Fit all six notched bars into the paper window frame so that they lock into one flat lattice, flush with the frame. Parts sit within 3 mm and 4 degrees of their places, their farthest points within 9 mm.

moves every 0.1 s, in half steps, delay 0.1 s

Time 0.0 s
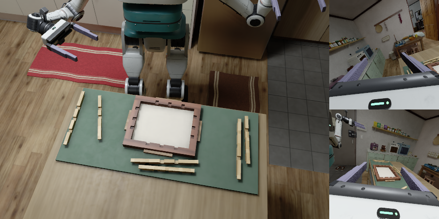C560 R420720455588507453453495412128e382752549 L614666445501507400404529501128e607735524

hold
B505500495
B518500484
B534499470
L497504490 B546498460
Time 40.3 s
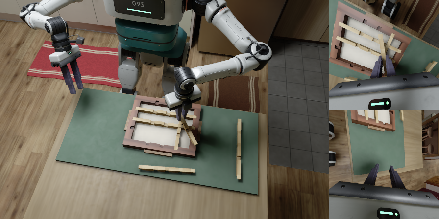C560 R408748422517585450465457417039e351723506 L513763401500600500597500525013e581703428

L447510518499558502500
L465516511500540500500
L479524506500522500500
L490526503500510500500
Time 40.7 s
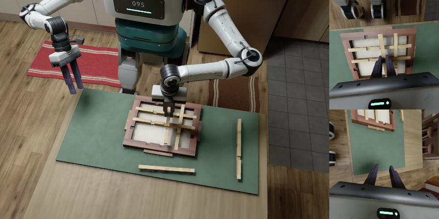C560 R408748422517585450465457417039e351723506 L502766404500600500599500486013e574705425

L499526502
L500518500
L500508500
hold
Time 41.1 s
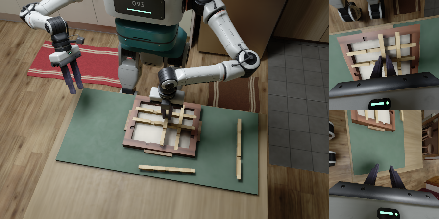C560 R408748422517585450465457417039e351723506 L502770404500600500599500484013e574706425

hold
hold
L500504500
L500508500
L499514502
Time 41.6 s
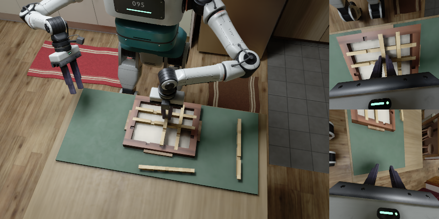C560 R408748422517585450465457417039e351723506 L502771404500600500599500484013e574707425

L499516502
L500518500
L500518500
L500518500
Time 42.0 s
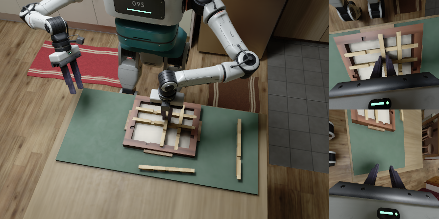C560 R408748422517585450465457417039e351722506 L502774405500600500599500484013e574708426

L500520500
L500522500
L500520500
L499520502
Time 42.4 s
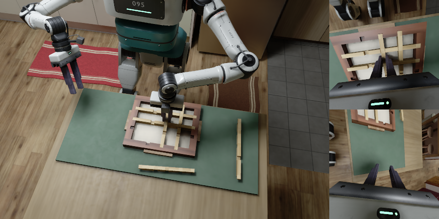C560 R408748422517585449465457417039e351722506 L502777404500600499599500484013e574709426

hold
hold
L499510502
L500502500500500500519
L499500502
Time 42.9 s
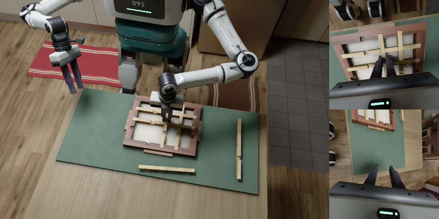C560 R408748422517585450465457417039e351723506 L502777404500600499599500484013e574709426

hold
L500500500
hold
hold
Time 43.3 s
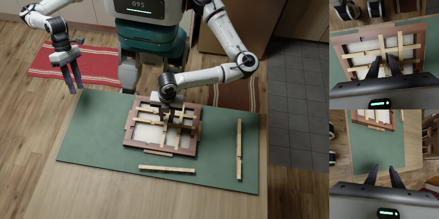C560 R408748422517585450465457417039e351723506 L502777404500600500599500484032e574709426

hold
L500486500
L500470500
L500456500
L503448499500498500504
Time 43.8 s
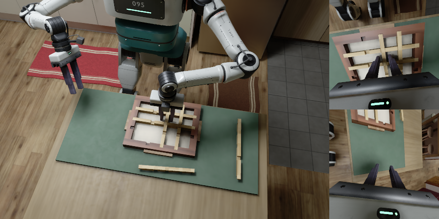C560 R408748422517585450465457417039e351723506 L502771404500600499599500484032e574707425

L511458498498488499500
L521474494496474501500
L535488489492458504500
L548494483490442505500
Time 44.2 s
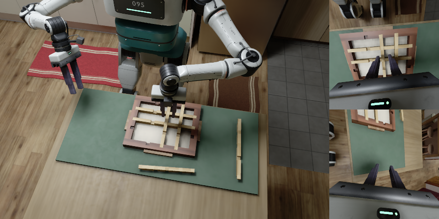C560 R408748422517585450465457417039e351723506 L505765403500600497600500497036e579704427

L559498482489430507500
L567500478487422508500
L571500478485418512500
L569500477487416514500
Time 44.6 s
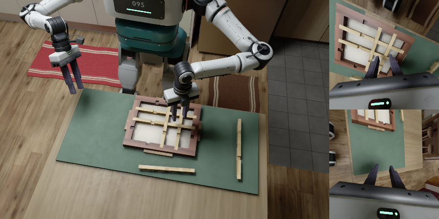C560 R408748422517585450465457417039e351723506 L518764399498599487587508549036e591703437

L568500479488416517500
L568500479487418519500
L571498478487420521500
L569498477488420523500
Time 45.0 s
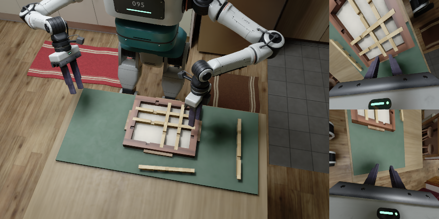C560 R408748422517585450465457417039e351722506 L534764394496597475539524589036e603700450

L568500479488420528500
L569498477488420530500
L571498478488422530500
L568498479489422532500
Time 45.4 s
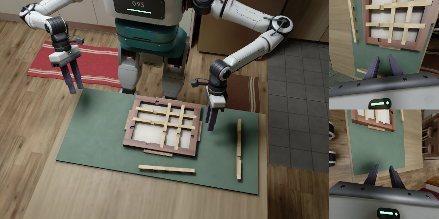C560 R408748422517585450465457417039e351722506 L549764389495593464476534591036e610693464

L568498479490424537500
L569498477489426539500
L571498478488426540500
L568498479490428541500
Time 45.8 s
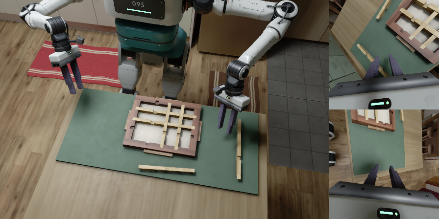C560 R408748422517585450465457417039e351722506 L564763384493588453423525559036e614685475

L559502482492438537500e507486534
L548506484494450532500
L531514489495468521500
L520520496498482512500
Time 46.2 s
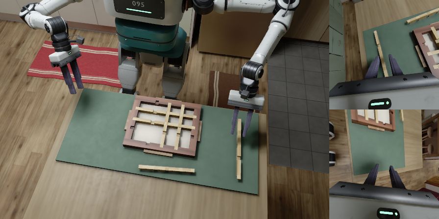C560 R408748422517585450465457417039e351722506 L577765380492583445402502518036e614683480

L509516499498492506500
L503510499
L498506499
hold
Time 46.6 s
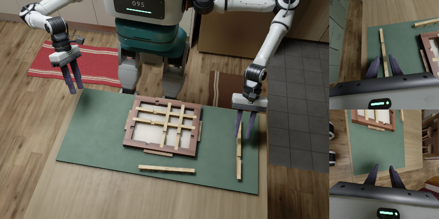C560 R408748422517585450465457417039e351722506 L578767380492582444401500514036e614683480

hold
hold
L500522500
L500542500
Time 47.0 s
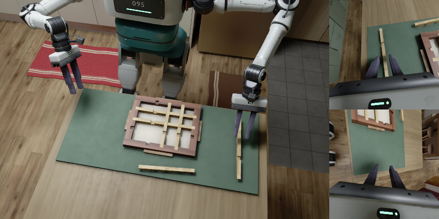C560 R408748422517585450465457417039e351722506 L578771380492582444401500514036e614684479

L500546500
L500536500500498500464
L500522500
L500510500
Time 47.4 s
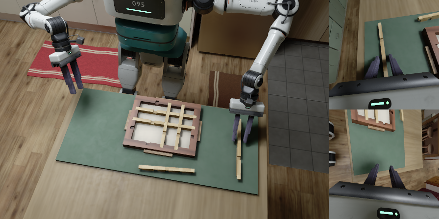C560 R408748422517585450465457417039e351722506 L578777380492582444401500513027e614686476

hold
L500500500
hold
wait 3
L500488500
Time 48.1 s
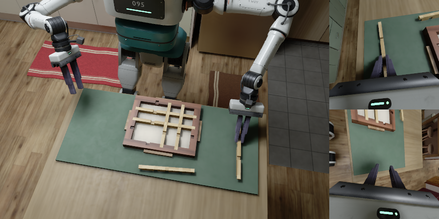C560 R408748422517585450465457417039e351722506 L578777380492583444401500513013e614686476

L500472500
L500454500
L497442501500502500500
L483446501500510500500
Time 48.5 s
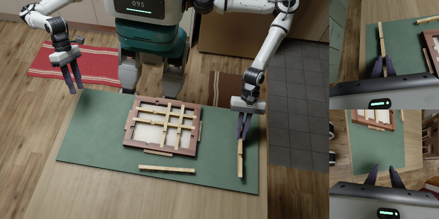C560 R408748422517585450465457417039e351722506 L577768380492583444401500514013e614683480

L468460500500520500500
L449476502500530500500
L432486502500542500500
L414494505500552500500
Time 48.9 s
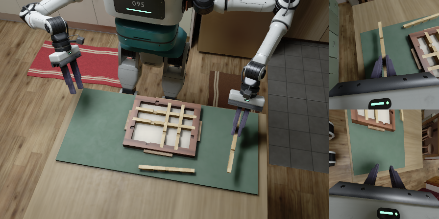C560 R408748422517585450465457417039e351722506 L567762380480583447407500536013e614683479

L403500505500558500500
L401500506500560500500
L400500508499560502500
L402500509499560502500
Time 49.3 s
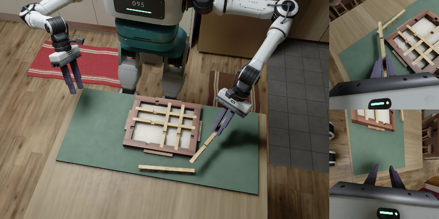C560 R408748422517585450465457417039e351722506 L545762382459583461431500572013e612689470

L404500510500562500500
L404500510500562500500
L406500510500560500500
L407500513498560499500e456534426
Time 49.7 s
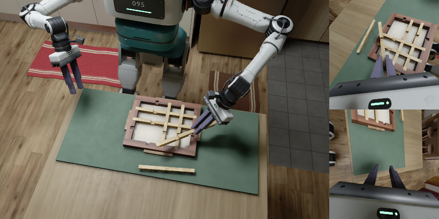C560 R408748422517585450465457417039e351722506 L524762384446583484470499596013e606698455

L409498512497558501500e446528423
L423504510500550500500
L439510507500540500500
L458516505500528500500
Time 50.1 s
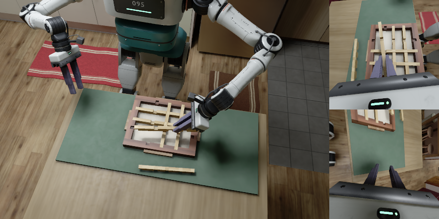C560 R408748422517585450465457417039e351722506 L507763387444583505509500600013e594704440

L476522502500516500500
L491526501497506501500
L499526502
L500518500500500500500
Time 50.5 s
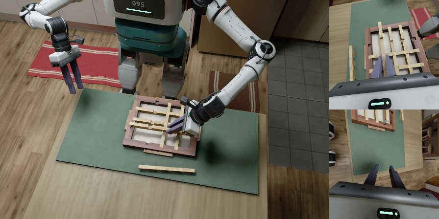C560 R408748422517585450465457417039e351722506 L504768387444582509516501599013e591707438

L500510500
hold
hold
hold
L501504498
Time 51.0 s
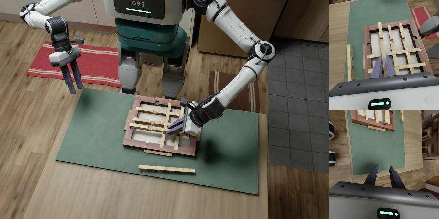C560 R408748422517585450465457417039e351722506 L504770387444583509516500599013e591707438

L503510499
L502514501
L500516500
L498518499
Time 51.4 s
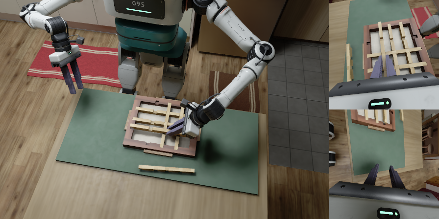C560 R408748422517585450465457417039e351722506 L504772387444583509516500599013e590708438

L500520500
L502520501
L502520501
L500520500
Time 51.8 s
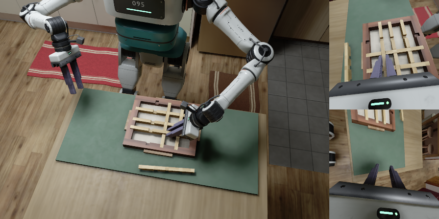C560 R408748422517585450465457417039e351722506 L504775387444582509516500599013e590710438

L500518500
L502516501
hold
hold
L502508501
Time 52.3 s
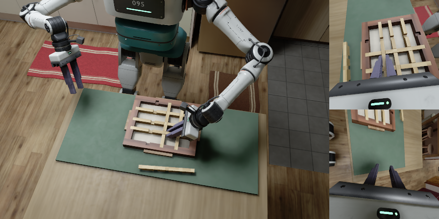C560 R408748422517585449465457417039e351722506 L504776387444582509516500599013e590710438

L502502501501500498519
L500500500
hold
hold
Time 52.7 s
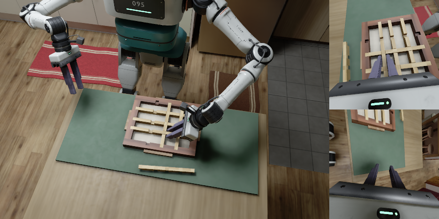C560 R408748422517585450465457417039e351722506 L504776387445583509516500599032e589710438

L500498500
hold
hold
L500486500
L500470500
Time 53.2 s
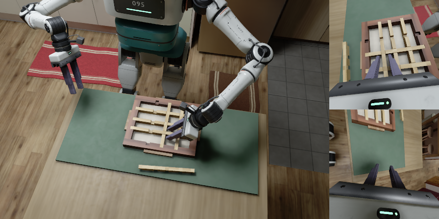C560 R408748422517585450465457417039e351722506 L504775387445583509516500599032e590709438

L500456500
L501448498500500500504
L500458487
L501472473499498502500
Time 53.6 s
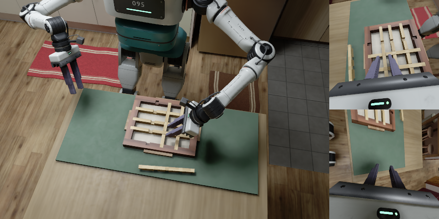C560 R408748422517585450465457417039e351722506 L504766386445583509516500599032e590706437

L503486454
L504492438500496500500
L507498424502494501500
L508498414499494502500
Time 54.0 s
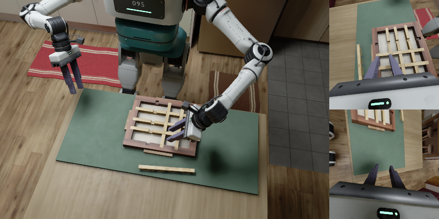C560 R408748422517585450465457417039e351722506 L505763375444583508514500599036e583707431

L507500411499494502500
L506502413500494500500
L505506423498494499500
L505508436498494499500
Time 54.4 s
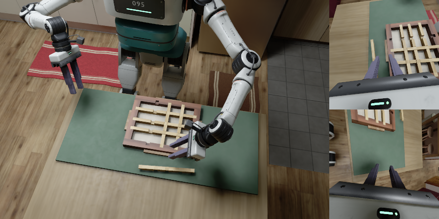C560 R408748422517585450465457417039e351722506 L506763355443582506509499600036e569706422

L504514457
L502520475
L503518486
L502512494498498499500
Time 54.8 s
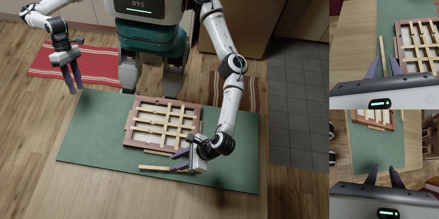C560 R408748422517585450465457417039e351722506 L507767349443582505508499600036e560705419

hold
hold
hold
hold
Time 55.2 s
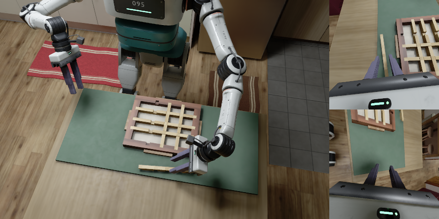C560 R408748422517585450465457417039e351722506 L507767348443582504507500600036e560706419

L500524500
L500544500500498500500
L500546500
L501536498500498500464
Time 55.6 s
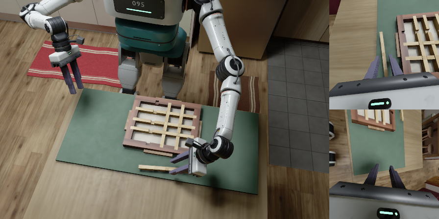C560 R408748422517585450465457417039e351722506 L507775348443582504506500600036e558709419

L500522500
L500512500
hold
hold
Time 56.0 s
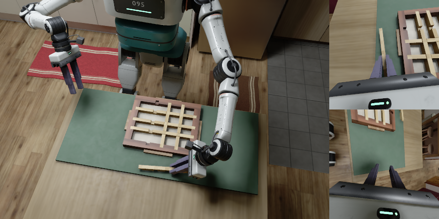C560 R408748422517585450465457417039e351722506 L507778348443582504506500600013e557710419

hold
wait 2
L500488500
L500472500
L500452500
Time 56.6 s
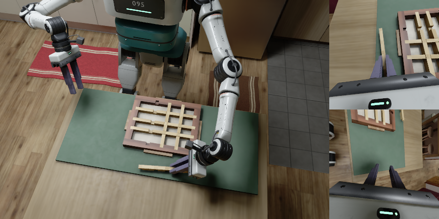C560 R408748422517585450465457417039e351722506 L507775348443582503506500600013e558709419

L499442504
L494446513500492500500
L490460524500480500500
L485478539500470500500
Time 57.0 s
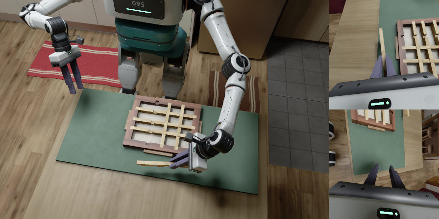C560 R408748422517585450465457417039e351722506 L506763352444583497495501600013e569706423

L479488548501466503500e582496545
L476494557501460503500
L473496567502452501500
L470498574502448501500
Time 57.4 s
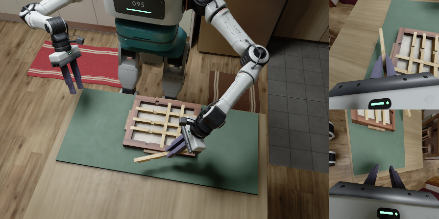C560 R408748422517585450465458417039e351722506 L501762365448582478463501593013e586704433

L470500576502446501500
L470502576502446501500e522506522
L472502577502446501500
L472500575502444501500
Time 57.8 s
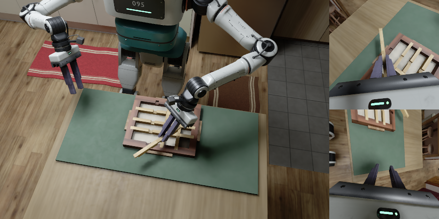C560 R408748422517585450465458417039e351722506 L495763382460582459429500570013e592705438

L472500577500442500500
L474500584500438500500
L474500582499438502500
L478504571499446502500
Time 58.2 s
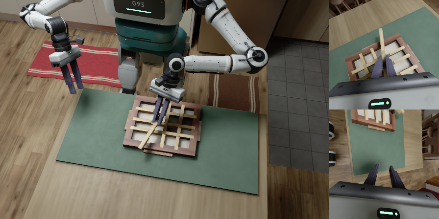C560 R408748422517585450465457417039e351722506 L489762399481582446406500533013e579714431

L484512554500460500500e418536468
L490518535500474500500e443514476
L496524518500486500500e469498485
L500528506e489494494
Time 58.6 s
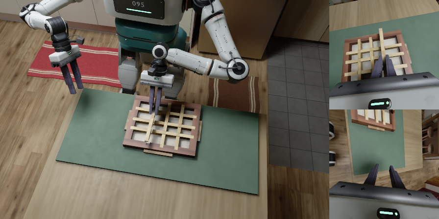C560 R408748422517585450465458417039e351723506 L487766406490581443401500517013e567718426

L501524503e498496499
L500514500
hold
L500502500
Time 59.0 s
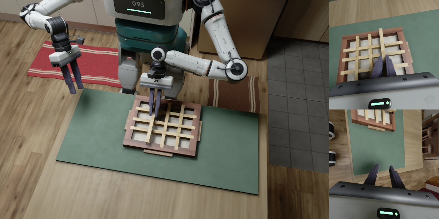C560 R408748422517585450465457417039e351723506 L487770406490582443401500517013e567718426

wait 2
L500504500
L500508500
L500512500
L500516500
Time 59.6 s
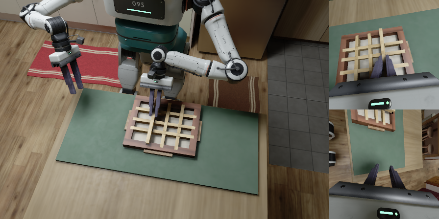C560 R408748422517585450465457417039e351723506 L487771406490582443401500517013e567719426

L500518500
L500518500
L500520500
L500520500
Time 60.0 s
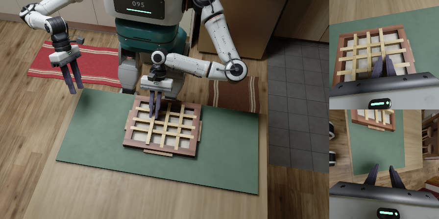C560 R408748422517585450465457417039e351723506 L487774406490581443401500517013e567720427

L499518502
L499516502
hold
hold
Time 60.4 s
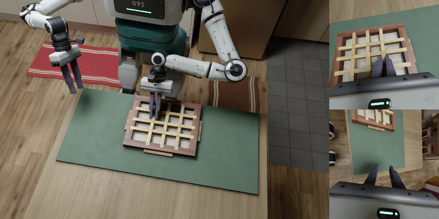C560 R408748422517585449465457417039e351722506 L487776406490581443401500517013e567721427

hold
L500508500
L500502500501500498519
hold
L500500500
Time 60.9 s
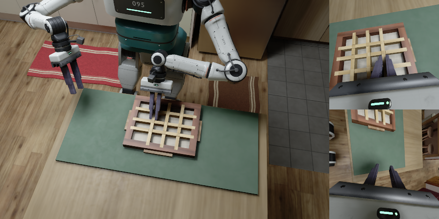C560 R408748422517585450465457417039e351723506 L487776406491581443401500517013e567721427

hold
hold
L500500500
L500498500
L500486500
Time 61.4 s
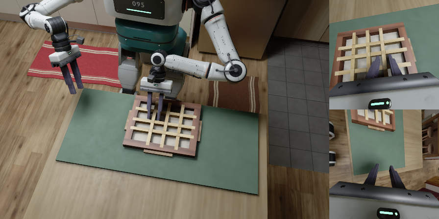C560 R408748422517585450465457417039e351723506 L487776406491582443401500517032e567721427

L500472500
L500456500
L503448499500498500508
L514460496e511474493
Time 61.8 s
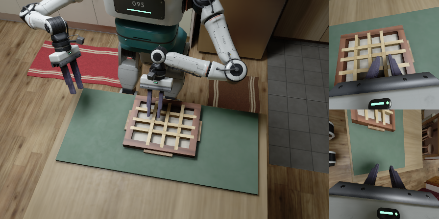C560 R408748422517585450465457417039e351723506 L488767406491582443401500516032e566718425

L529476491
L548478484501498498500
L564474479501498496500
L580472475501498496500
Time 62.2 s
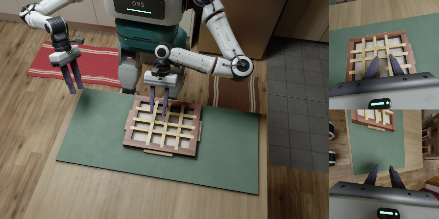C560 R408748422517585450465457417039e351723506 L497762403493582443401502515040e576712428

L590472471501498496500
L594474473502498494500
L594478473504496495500
L593482470503496497500
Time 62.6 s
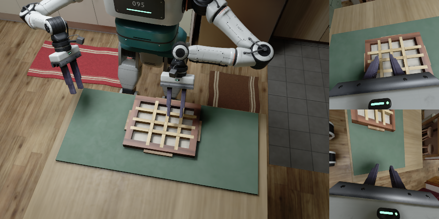C560 R408748422517585450465457417039e351723506 L517756397496583445401504513040e595702441

L591486470501496496500
L580492475499498496500
L566496480501498496500
L544498488
